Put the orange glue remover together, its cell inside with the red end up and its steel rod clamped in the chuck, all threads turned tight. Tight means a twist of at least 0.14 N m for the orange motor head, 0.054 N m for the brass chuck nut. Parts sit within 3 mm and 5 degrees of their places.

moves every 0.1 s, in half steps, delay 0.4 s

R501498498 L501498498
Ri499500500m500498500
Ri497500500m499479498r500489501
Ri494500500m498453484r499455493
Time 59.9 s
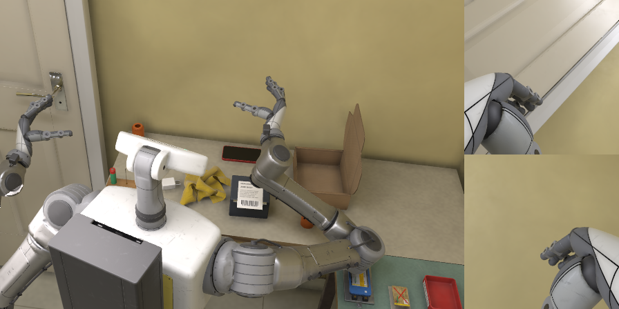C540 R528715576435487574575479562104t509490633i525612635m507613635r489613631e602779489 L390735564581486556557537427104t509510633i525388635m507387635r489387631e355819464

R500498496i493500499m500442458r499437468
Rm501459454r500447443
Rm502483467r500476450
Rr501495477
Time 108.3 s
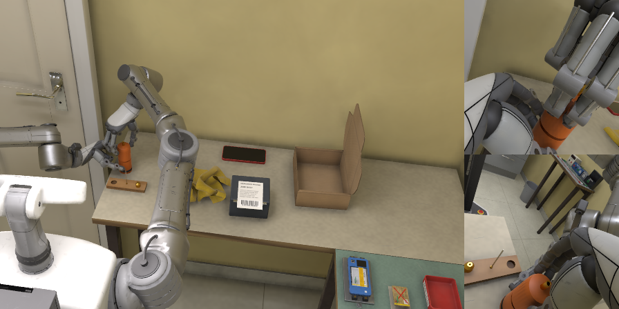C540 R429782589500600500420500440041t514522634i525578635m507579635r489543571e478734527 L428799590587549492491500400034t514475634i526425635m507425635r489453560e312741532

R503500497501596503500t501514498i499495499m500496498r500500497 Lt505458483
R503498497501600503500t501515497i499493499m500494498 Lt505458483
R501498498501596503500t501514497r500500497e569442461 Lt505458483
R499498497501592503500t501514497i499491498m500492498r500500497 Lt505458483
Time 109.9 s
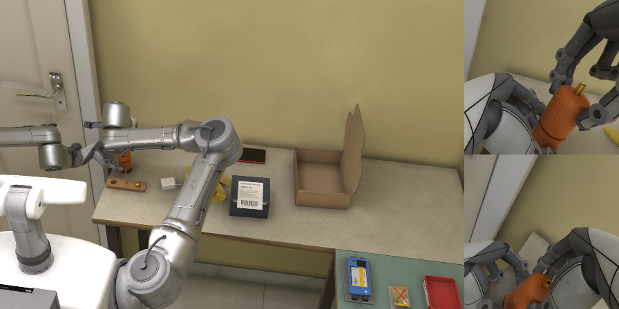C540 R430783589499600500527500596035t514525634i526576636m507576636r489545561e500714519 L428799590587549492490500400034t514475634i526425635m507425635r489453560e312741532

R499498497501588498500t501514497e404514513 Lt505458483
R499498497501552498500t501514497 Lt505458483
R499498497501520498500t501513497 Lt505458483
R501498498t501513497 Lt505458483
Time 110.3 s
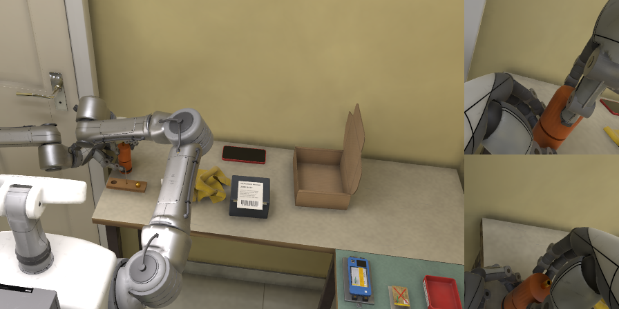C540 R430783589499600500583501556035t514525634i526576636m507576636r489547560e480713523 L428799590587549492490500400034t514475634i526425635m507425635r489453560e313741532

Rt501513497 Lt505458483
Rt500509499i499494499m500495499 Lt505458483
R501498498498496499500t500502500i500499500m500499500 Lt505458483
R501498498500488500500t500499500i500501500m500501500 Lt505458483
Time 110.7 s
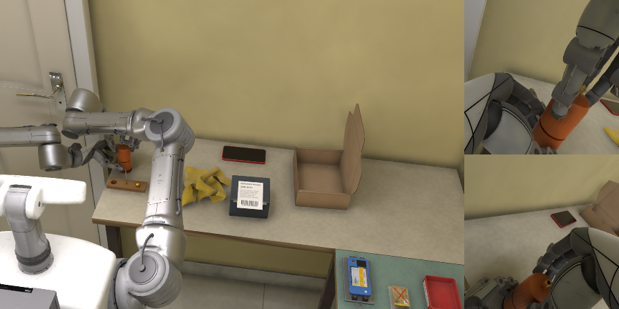C540 R430783589500600501594500535035t514525634i526576636m507576636r489547560e473714524 L428799590587549492490500400034t514475634i526425635m507425635r489453560e313741532

R501500498500470500500 Lt505458483
R501500498500450500500t500499500i500501500 Lt505458483
R502498501499426502500t500499500m500501500e569488490 Lt505458483
R502498501499410502500t499496500i500503500m500504500 Lt505458483
R503498499500402500500i500504500m500504500 Lt505458483
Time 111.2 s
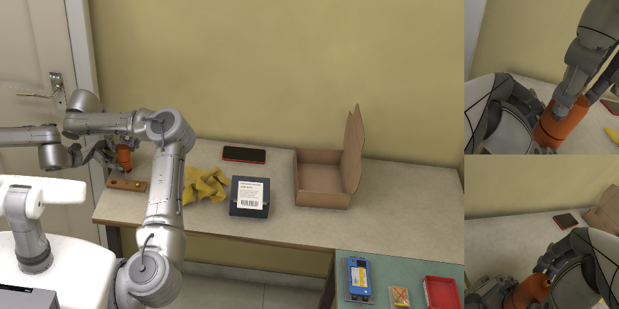C540 R429783589500600501591499541038t514524634i526578636m507577636r489547560e474714524 L428799590587549492490500400034t514475634i526425635m507425635r489453560e312741532

R503500499500402500500t500498500r500499501e593506479 Lt505458483
R503502499499402502500t500499500i500501500r500498505 Lt505458483
R503500499499402502500m500500499r500499506e582512476 Lt505458483
R504500500499404502500r500499506 Lt505458483
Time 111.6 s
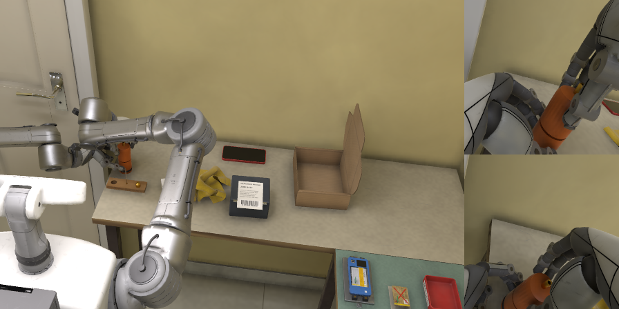C540 R429782589501600500556500583042t514521634i526580636m507580636r489547560e487711521 L428799590587549492491500400034t514475634i526425635m507425635r489453560e312741532

R504498502498404504500i499500500r500499506 Lt505458483
R504500502498406504500 Lt505458483
R503500503500410504500r500499503 Lt505458483
R503500503501414503500 Lt505458483
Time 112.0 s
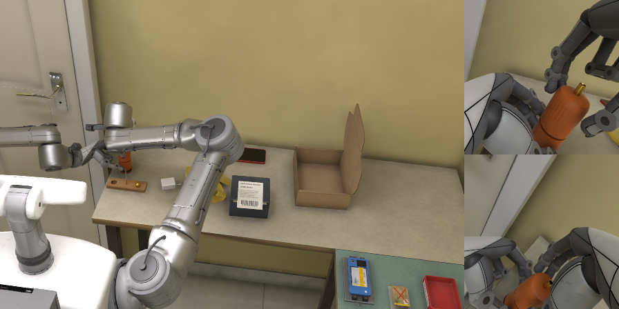C540 R429783589502600500488500599046t514520634i526582636m507582635r489545565e505713517 L428799590587549492491500400034t514475634i526425635m507425635r489453560e312741532

R501500503499416502500e498568519 Lt505458483
R500500500497412501500 Lt505458483
R503502499497406501500 Lt505458483
R501500498497402501500 Lt505458483
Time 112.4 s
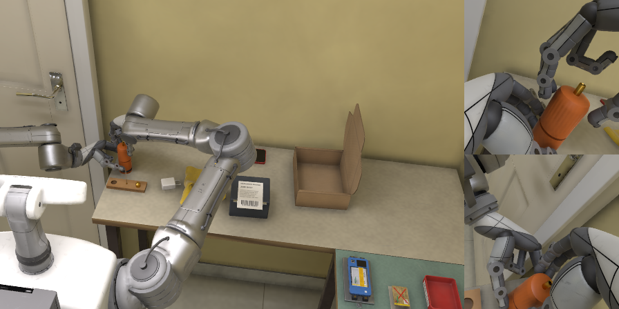C540 R430783589501600501424500565046t514520634i525582636m507582635r489543571e513717514 L428799590587549492491500400034t514475634i526425635m507425635r489453560e312741532

R499500497498402499500 Lt505458483
R499500497498400499500 Lt505458483
R498500499496402498500e336500530 Lt505458483
R499502497496430498500 Lt505458483
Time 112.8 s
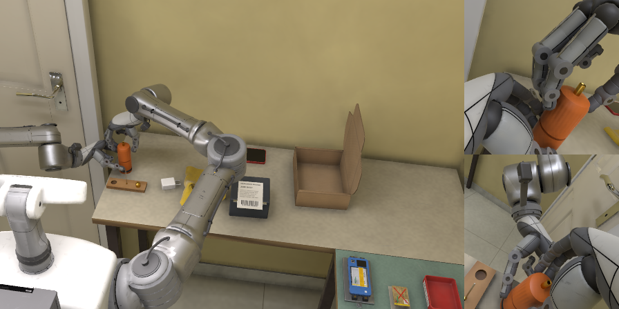C540 R430783589500600501401500513046t514520634i525582636m507582635r489543571e510729519 L428799590587549492491500400034t514475634i526425635m507425635r489453560e312741532

R498500495497468497500 Lt505458483
R505500494499492497500 Lt505458483
R504498495 Lt505458483
Lt505458483
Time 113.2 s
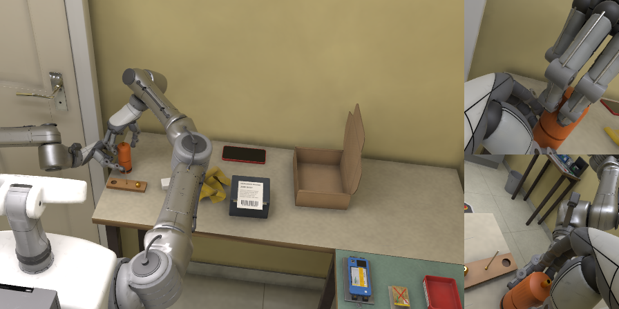C540 R429782590499600501418500443046t514520634i525582636m507582635r489543571e481734527 L428799590587549492490500400034t514475634i526425635m507425635r489453560e312741532

Lt505458483
Lt505458483
Rt500502500i500496499m500498500 Lt505458483
R503500497500504500500t501506500i500494499m500495500 Lt505458483
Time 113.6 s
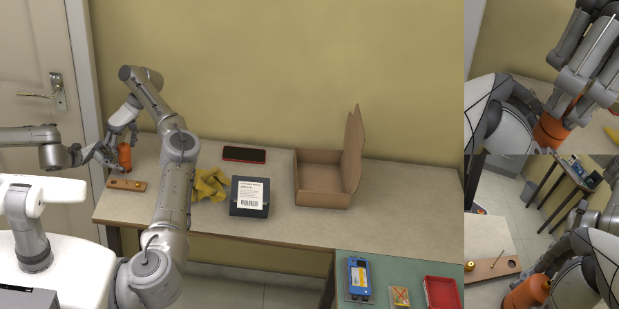C540 R430783589500600501420500440046t514520634i525582636m507582635r489543571e479734527 L428799590587549492491500400034t514475634i526425635m507425635r489453560e312741532

R503500499500512500500t501505500i500494500m500491500 Lt505458483
R503500499500530500500t501504500i500496500m500495500e544498496 Lt505458483
R501500498500550500500t500499500i500501500m500499500 Lt505458483
R503500497500574500500t500505499i500499499m500499499 Lt505458483
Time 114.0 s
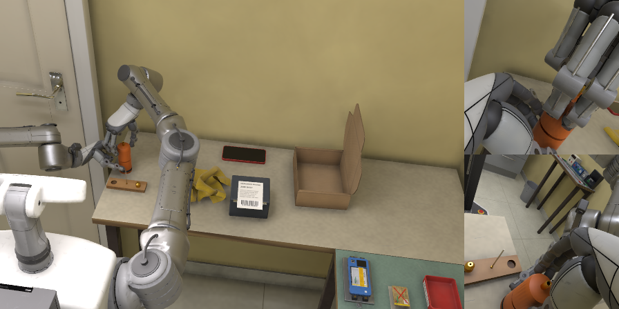C540 R430783589500600500420500440043t514521634i525580635m507581635r489543571e478734527 L428799590587549492491500400034t514475634i526425635m507425635r489453560e312741532

R503500497501592503500t501511498i500496499m500497499r500500497e618480469 Lt505458483
R503500497501598503500t501516497i499493499m500494498 Lt505458483
R502498496501598503500t501514497r500500497 Lt505458483
R501498498501594503500t501514497i499492499m499492498r500500497e553430463 Lt505458483
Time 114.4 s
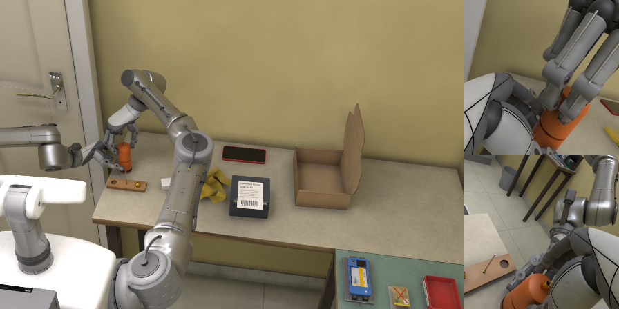C540 R429783589501600500407501463038t514522634i526577635m507576635r489543571e488733526 L428799590587549492490500400034t514475634i526425635m507425635r489453560e312741532

R499498497503592503500t501514497r500500497 Lt505458483
R499498497503588503500t501514497r500500497 Lt505458483
R500500496502584501500t501514497m500493498r500501497e497458488 Lt505458483
R500500496502586501500t501514497r500501497e495496502 Lt505458483
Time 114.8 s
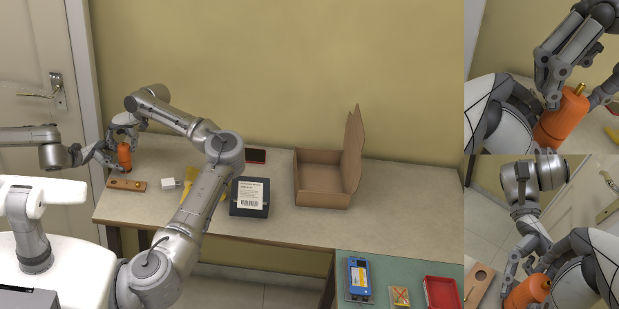C540 R430783589502600499408502539035t514525634i526576635m507576635r489543567e511721517 L428799590587549492490500400034t514475634i526425635m507425635r489453560e312741532

R499500497502592501500t501513497r500501497 Lt505458483
R498500499502596501500t500513497 Lt505458483
R498500499502598501500t500513497r500501498e437490522 Lt505458483
R498500499501600498500t500513497 Lt505458483
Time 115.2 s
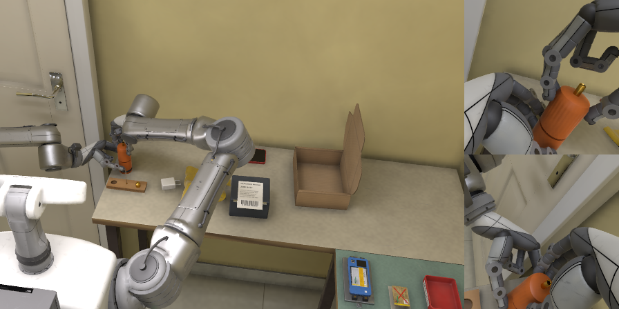C540 R430783589501600499449501586035t514525634i526576636m507576635r489544563e511711514 L428799590587549492490500400034t514475634i526425635m507425635r489453560e312741532

R498500499501600498500t500513497r499502499 Lt505458483
R498498499501600498500t500513497e402498525 Lt505458483
R499500497501598498500t500513497 Lt505458483
R499500497499598497500t500514497e391500516 Lt505458483
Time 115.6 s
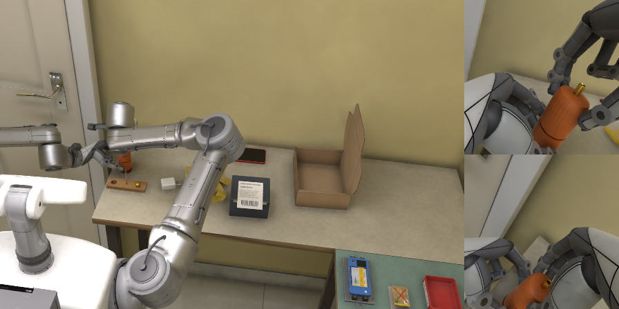C540 R430783589499600500516500599035t514525634i526576636m507576635r489545561e501710517 L428799590587549492490500400034t514475634i526425635m507425635r489453560e312741532

R498500499499600497500t500513497 Lt505458483
R499498497499576497500t500513497e414514509 Lt505458483
R499498497499536497500t500513497 Lt505458483
Rt500513497 Lt505458483
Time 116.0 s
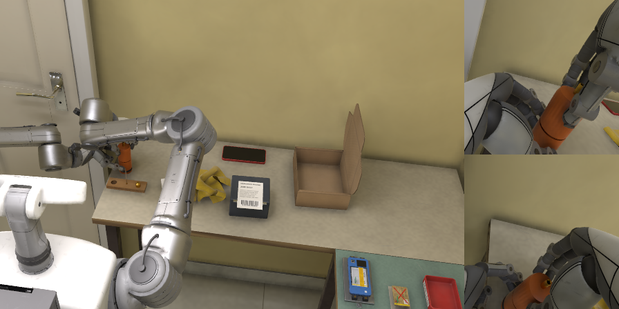C540 R430783589499600500576500565035t514525634i526576636m507576635r488547560e482709522 L428799590587549492490500400034t514475634i526425635m507425635r489453560e313741532

R501498498500500500500t500513497 Lt505458483
Rt500513497 Lt505458483
Rt500512498 Lt505458483
Rt500506499i499496499m500497499 Lt505458483
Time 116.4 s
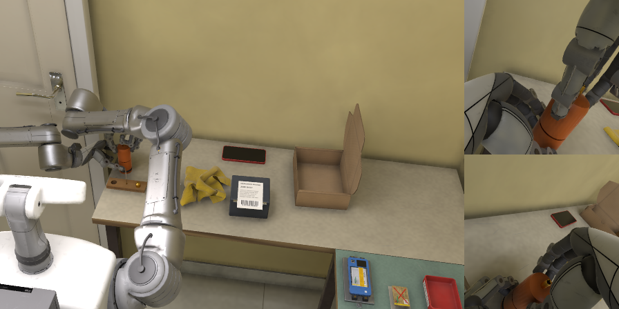C540 R430783589500600500594500535035t514525634i526576636m507576635r488547560e471711523 L428799590587549492490500400034t514475634i526425635m507425635r489453560e312741532

R501500498500496500500t500499500i500501500m500500501 Lt505458483
R501500498500482500500m500501500 Lt505458483
R501500498500462500500t500499500 Lt505458483
R502500501500440500500t500499500i500501500m500501499 Lt505458483
R502500501499418502500t500498500m500501500e576486489 Lt505458483
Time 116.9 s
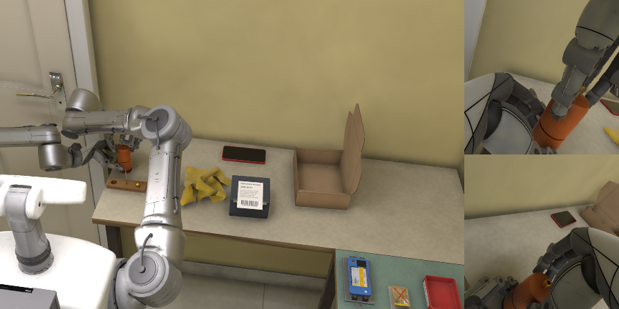C540 R430783589500600500593500536036t514525634i526577636m507577635r488547560e471711523 L428799590587549492490500400034t514475634i526425635m507425635r489453560e312741532

R503500499499406502500t499496500i500504500m500504500 Lt505458483
R503498499499402502500t500497500i500503500 Lt505458483
R503500499499402502500e593508479 Lt505458483
R503500499501402503500r500498504 Lt505458483
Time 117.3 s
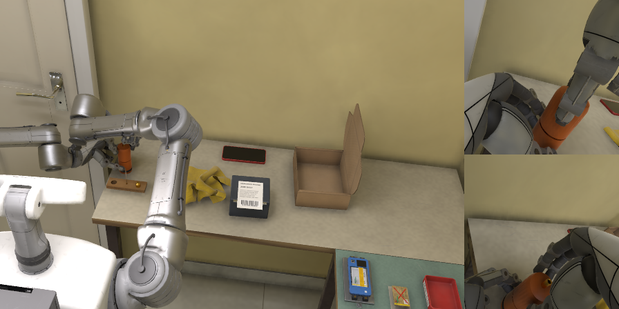C540 R429783589501600500571500571040t514523634i526579636m507579635r488547560e482708521 L428799590587549492490500400034t514475634i526425635m507425635r489453560e313741532

R503498499501402503500r500499505 Lt505458483
R504498500499402502500r501499506e564514481 Lt505458483
R504500502499406502500r501499506 Lt505458483
R504498502501412503500r500499505 Lt505458483
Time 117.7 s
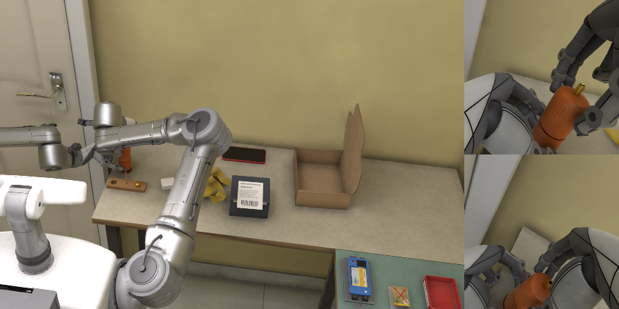C540 R429783589501600500517500599046t514520634i526582636m507582636r488547560e496708518 L428799590587549492491500400034t514475634i526425635m507425635r489453560e312741532

R503498503499418502500r500498504 Lt505458483
R501498503499420502500e514562513 Lt505458483
R499500502499418502500e509602524 Lt505458483
R504502500497412501500 Lt505458483
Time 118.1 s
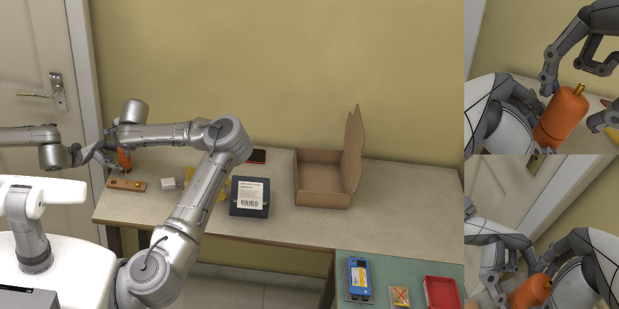C540 R430783589501600500443501582046t514520634i526582636m507582636r489544569e511711513 L428799590587549492491500400034t514475634i526425635m507425635r489453560e312741532

R503500499497406501500 Lt505458483
R498498499497402501500 Lt505458483
R500500500498402499500 Lt505458483
R501502498498402499500 Lt505458483
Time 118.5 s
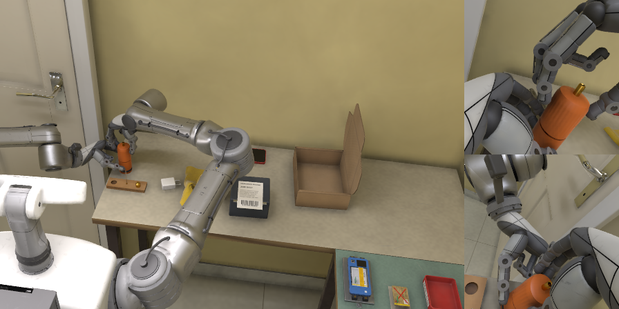C540 R430783589501600501410500544046t514520634i526582636m507582636r489543571e513721516 L428799590587549492491500400034t514475634i526425635m507425635r489453560e312741532

R499502497498404499500e339498534 Lt505458483
R500500496498432499500 Lt505458483
R500496496499470497500 Lt505458483
Lt505458483
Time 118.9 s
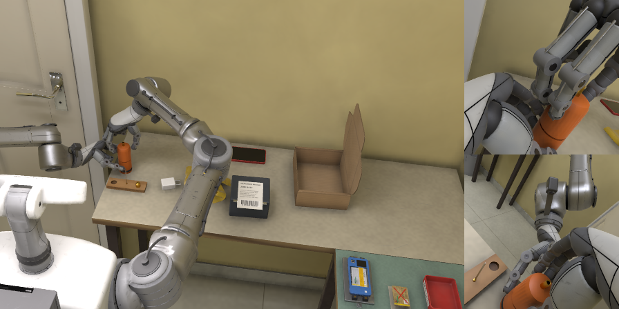C540 R430783590500600501403500476046t514520634i526582636m507582636r489543571e500734523 L428799590587549492491500400034t514475634i526425635m507425635r489453560e312741532

R503500497 Lt505458483
Ri500498500m500498500 Lt505458483
Rt501504501i500494500m500495500 Lt505458483
R502500496500506500500t501507501i500494500m500494500 Lt505458483
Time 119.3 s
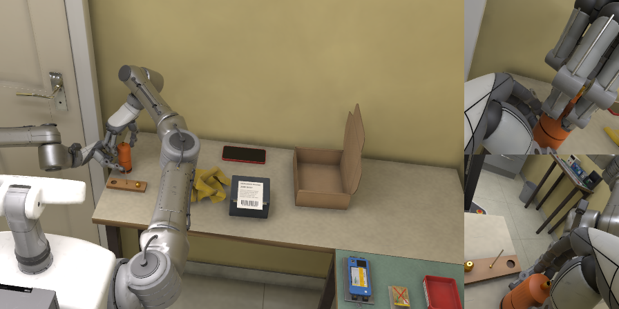C540 R430783589499600501420500440046t514520634i526582636m507582636r489543571e479734527 L428799590587549492490500400034t514475634i526425635m507425635r489453560e312741532

R503500497500522500500t501504500i500494500m500494500 Lt505458483
R503500497500542500500t500500499i500494500m500494500 Lt505458483
R503500499500566500500t501506499i499497499m500498499e596492483 Lt505458483
R503500499500586500500t501512498i499496499m500497498r500501498 Lt505458483
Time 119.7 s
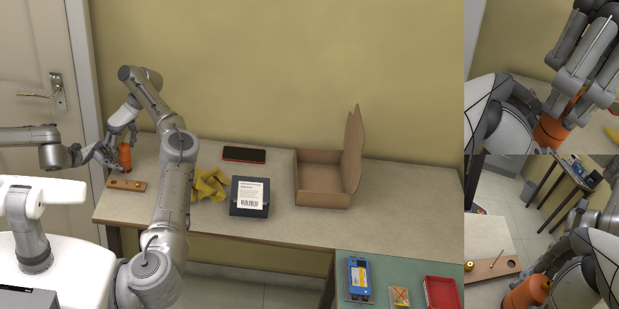C540 R429783589500600500419500441039t514522635i526577636m507578636r489543571e479734527 L428799590587549492490500400034t514475634i526425635m507425635r489453560e312741532

R503500497501598503500t502518496i499494498m500495497r500500497 Lt505458483
R503500497501600503500t501516497m500493498r500500497e594456460 Lt505458483
R501498498501596503500t501515497i499492498r500500497 Lt505458483
R499498497501592503500t501514497r500500497 Lt505458483
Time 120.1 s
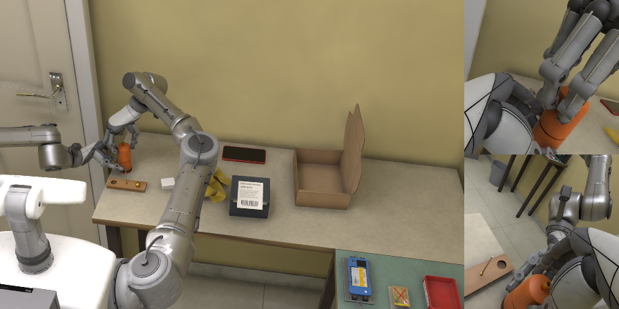C540 R430783589501600500404501473036t514523634i526575636m507576636r489543571e492733525 L428799590587549492490500400034t514475634i526425635m507425635r489453560e312741532

R499498497503588503500t501514497r500500497 Lt505458483
R501498498504584502500t501514497r500501497 Lt505458483
R500500496502584501500t501514497r500501497e493478497 Lt505458483
R499500497502590501500t501514497r500501497 Lt505458483
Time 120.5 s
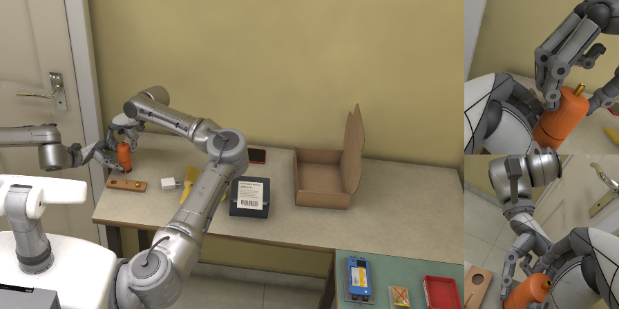C540 R430783589501600499412502548035t514525634i526575635m507576635r489544566e512720516 L428799590587549492490500400034t514475634i526425635m507425635r489453560e312741532

R501500498502598501500t501514497 Lt505458483
R499500497502600501500t501514497r500501498 Lt505458483
R498500499500600500500t501514497e429492525 Lt505458483
R498498499501598498500t501514497r500502499 Lt505458483
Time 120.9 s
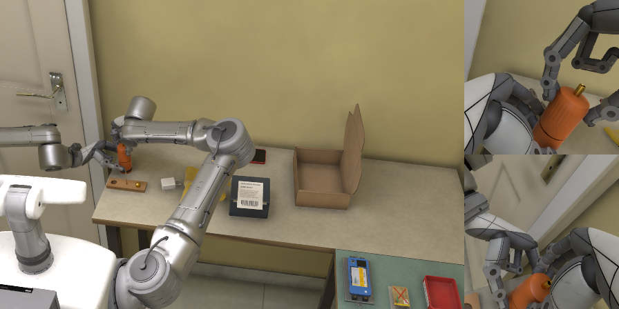C540 R430783589501600499449501586035t514525634i526576635m507576635r489544563e512712514 L428799590587549492490500400034t514475634i526425635m507425635r489453560e312741532

R498498499501598498500t501514497 Lt505458483
R499498497501600498500t501514497e400496522 Lt505458483
R501500498501600498500t501514497 Lt505458483
R499500497499598497500t501514497e390504515 Lt505458483
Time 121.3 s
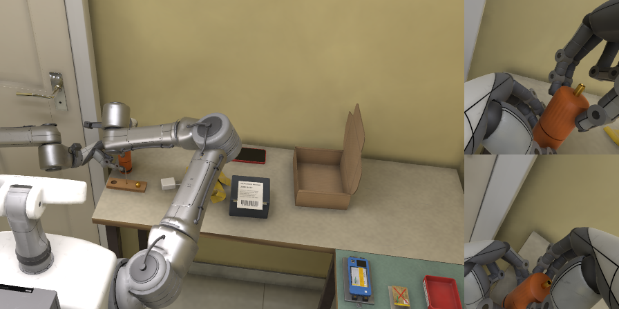C540 R430783589499600499518501598035t514525634i526576635m507576635r489545561e503712517 L428799590587549492490500400034t514475634i526425635m507425635r489453560e312741532

R499498497499586497500t501514497 Lt505458483
R499498497499552497500t501514497m499492497 Lt505458483
Rt501514497 Lt505458483
Rt501513497 Lt505458483
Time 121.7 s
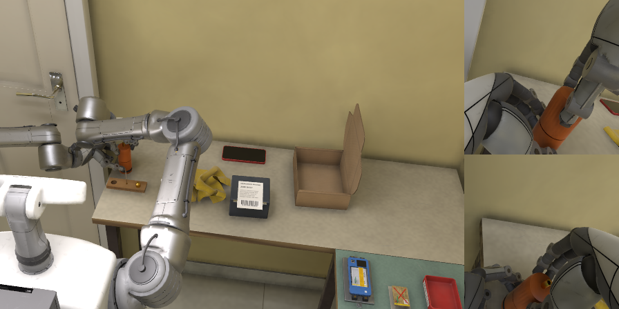C540 R430783589499600500578501563035t514525634i526576635m507576635r489547560e484711522 L428799590587549492490500400034t514475634i526425635m507425635r489453560e313741532

Rt501514497 Lt505458483
Rt500509499i499494499m500495499 Lt505458483
R501498498500498500500t500502500i500499500m500499500 Lt505458483
R501498498500490500500t500499500i500501500m500501500 Lt505458483
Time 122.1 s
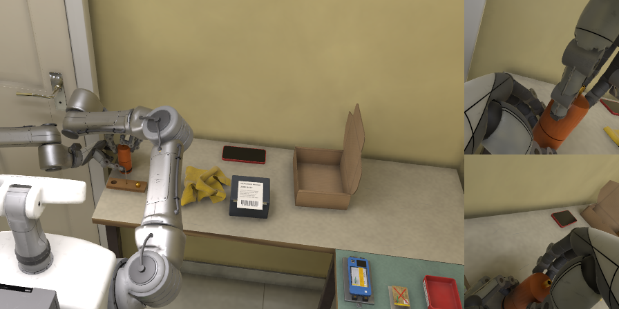C540 R430783589500600500593500536034t514525634i526576635m506576635r489547560e472712523 L428799590587549492490500400034t514475634i526425635m507425635r489453560e313741532

R501500498500470500500 Lt505458483
R501500498500448500500t500499500i500501500e543486493 Lt505458483
R503498499500426500500t500499500m500501500 Lt505458483
R502498501500410500500t499496500i500503500m500504500 Lt505458483
R502500501501404503500i500504500m500505500e596498483 Lt505458483
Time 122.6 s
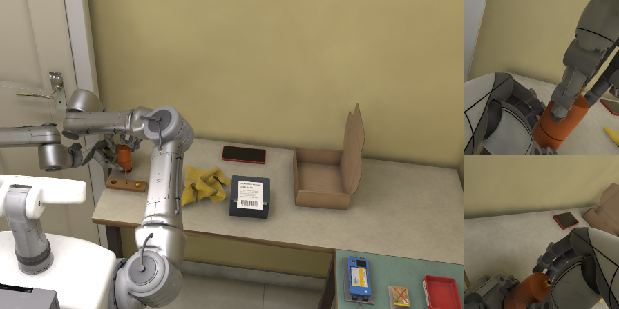C540 R430783589500600500591500541037t514524634i527578636m506578636r489547560e473712523 L428799590587549492490500400034t514475634i526425635m507425635r489453560e312741532

R503500499501402503500m500503500r500499502 Lt505458483
R503500499499402502500i499501500r500498505 Lt505458483
R503500499499402502500r500497507e583516479 Lt505458483
R504500500499402502500r500498507 Lt505458483
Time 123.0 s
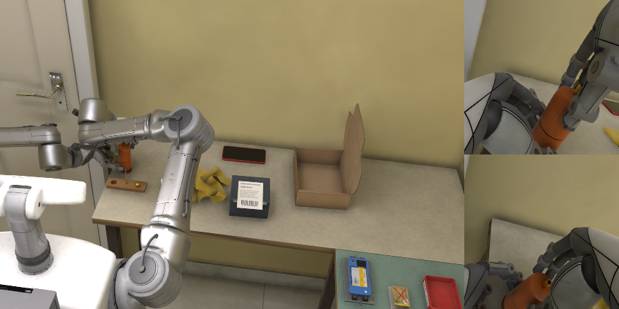C540 R429783589501600500556499583042t514521634i527580636m506580636r489547560e486709521 L428799590587549492490500400034t514475634i526425635m507425635r489453560e313741532

R504498502499404502500r500499505 Lt505458483
R504500502498408504500r500500503e535510487 Lt505458483
R503500503500412504500r500500502 Lt505458483
R501498503501416503500e509538509 Lt505458483
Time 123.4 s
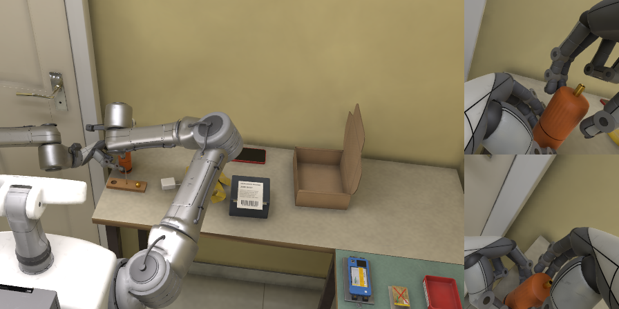C540 R429783589502600500480500598046t513520634i526582636m506582636r489544567e507710515 L428799590587549492490500400034t514475634i526425635m507425635r489453560e312741532

R499498502499418502500e507576519 Lt505458483
R500500500497416501500 Lt505458483
R503500499497410501500 Lt505458483
R501500498497402501500 Lt505458483
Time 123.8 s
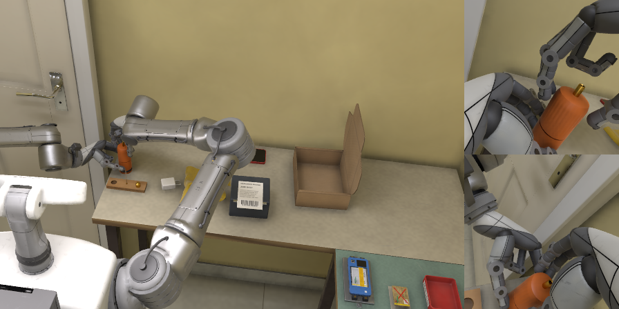C540 R430783589501600501425500566046t513520634i526582636m506582636r489544571e512714514 L428799590587549492491500400034t514475634i526425635m507425635r489453560e312741532

R500500500498400499500 Lt505458483
R498502499498402499500 Lt505458483
R499502497498402499500e346508537 Lt505458483
R500502496496422498500 Lt505458483
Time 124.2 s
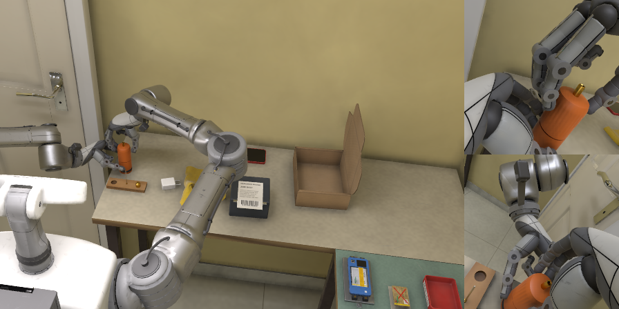C540 R430783589501600501401500516046t513520634i526582636m506582636r489544571e510727518 L428799590587549492491500400034t514475634i526425635m507425635r489453560e312741532

R500498496496460498500 Lt505458483
Lt505458483
Lt505458483
Lt505458483
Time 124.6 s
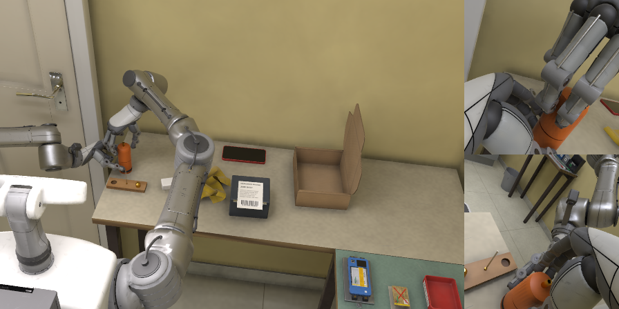C540 R430783590499600501417500444046t513520634i526582636m506582636r489544571e482734527 L428799590587549492490500400034t514475634i526425635m507425635r489453560e312741532

Lt505458483
Rt500502500i500497500m500498500 Lt505458483
R502500496500502500500t501505500i500493500m500494500 Lt505458483
R502500496500508500500t501505500 Lt505458483
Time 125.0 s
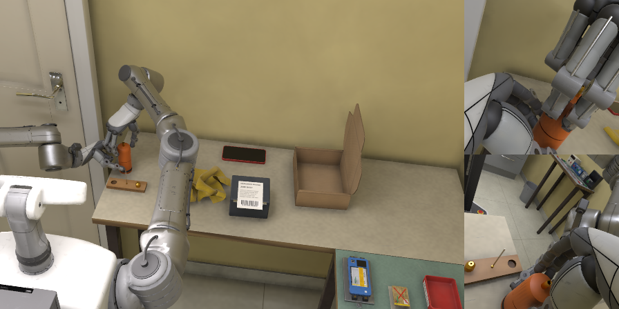C540 R430783589500600500420500440046t513520634i526582636m506582636r489544571e478734527 L428799590587549492491500400034t514475634i526425635m507425635r489453560e312741532

R503500499500526500500t501505500i500493500m500495500 Lt505458483
R503500499502546501500t500500499i500498500m500494500e577492491 Lt505458483
R503498497502570501500t500505499i499496499m500498499 Lt505458483
R503498497502588501500t501511498i499494498m500497498r500500497 Lt505458483
